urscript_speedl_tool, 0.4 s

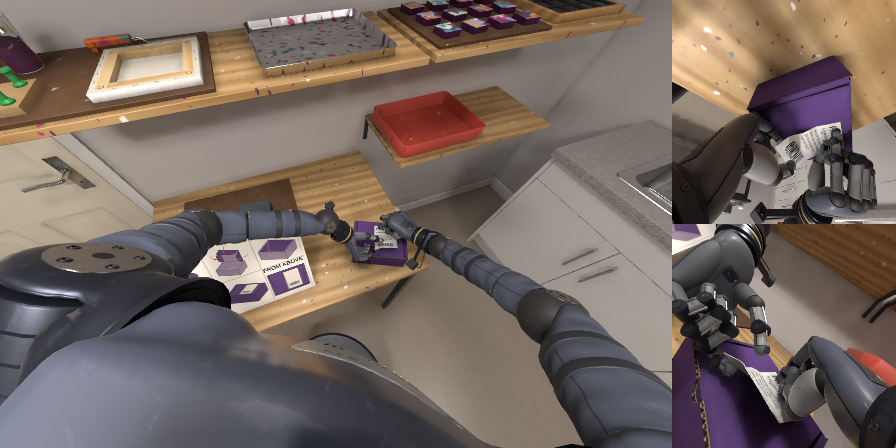R 164 711 429, -41 82 41, -58 -58 58, 0, tips 21 44 80, 17 48 124, 6 43 74, -10 40 66, -22 39 60. L 142 685 348, 97 21 10, 18 -94 29, 11, tips 15 -31 124, 15 -70 124, 7 -43 73, -10 -40 65, -22 -40 58. Base. Head 22 58. Camera 796, 0 85 53, 100 0 0

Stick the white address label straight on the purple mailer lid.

speedl(in_tool([0.000, 0.000, 0.000, 0.00, 0.00, 0.00]), a=5) # right
rq_move(255) # right
set_thumb([0.000, 0.000, 0.000]) # right
set_index([0.002, 0.003, -0.001]) # right
set_middle([0.000, 0.000, 0.000]) # right
set_ring([0.000, 0.000, 0.000]) # right
set_little([0.000, 0.000, 0.000]) # right
speedl(in_tool([-0.041, -0.011, -0.006, 0.00, 0.00, 0.00]), a=5) # left
rq_move(232) # left
set_thumb([0.000, -0.005, 0.000]) # left
set_index([0.001, -0.001, 0.001]) # left
set_middle([0.000, 0.000, 0.000]) # left
set_ring([0.000, -0.003, 0.000]) # left
set_little([0.000, 0.003, 0.002]) # left
set_base([0.000, 0.000, 0.000])
set_head([0.00, 0.00])
